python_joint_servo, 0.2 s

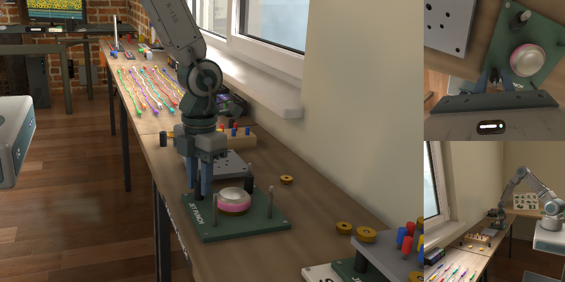R joints 29 45 16 112 -27 26 -21, 511 -136 41, 1 -1 -100, 45 -89 1, 30. Torso joints 529. Base. Camera 327 -883 428, 25 90 -35, 96 -26 2
arm.servo_j([0.513, 0.785, 0.279, 1.952, -0.463, 0.460, -0.360])
arm.gripper.move(0.030)
torso.move(0.529)
base.move(0.000, 0.000, 0.000)

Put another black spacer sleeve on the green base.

arm.servo_j([0.516, 0.778, 0.282, 1.954, -0.461, 0.465, -0.361])
